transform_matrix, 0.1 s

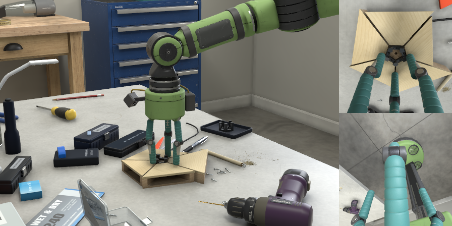R 408 -70 1075, 0 0 -100, 0 -100 0, 102. L 388 663 799, 0 0 -100, 78 -63 0, 43. Camera -507 1159 1192, 84 -47 -28, -50 -87 -1
right matrix: 1.000 0.000 0.001 0.408 0.000 -1.000 0.001 -0.070 0.001 -0.001 -1.000 1.075; gripper: 0.102
left matrix: 0.630 0.776 0.002 0.388 0.776 -0.630 0.000 0.663 0.001 0.001 -1.000 0.799; gripper: 0.043

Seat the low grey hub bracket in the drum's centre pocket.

right matrix: 1.000 0.000 0.000 0.408 0.000 -1.000 0.000 -0.070 0.000 0.000 -1.000 1.075
left matrix: 0.631 0.776 0.001 0.388 0.776 -0.631 0.000 0.663 0.000 0.001 -1.000 0.798; gripper: 0.060
